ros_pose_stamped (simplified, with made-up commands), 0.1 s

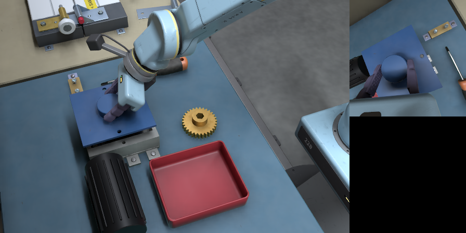R 633 -185 103, 63 -17 -76, -26 -96 0, 53. Camera 695 354 698, -22 -58 -78, -94 35 0
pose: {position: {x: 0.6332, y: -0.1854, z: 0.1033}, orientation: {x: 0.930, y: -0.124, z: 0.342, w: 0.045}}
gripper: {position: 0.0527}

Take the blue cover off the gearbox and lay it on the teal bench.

pose: {position: {x: 0.6648, y: -0.1864, z: 0.1243}, orientation: {x: 0.930, y: -0.125, z: 0.343, w: 0.045}}
gripper: {position: 0.0411}
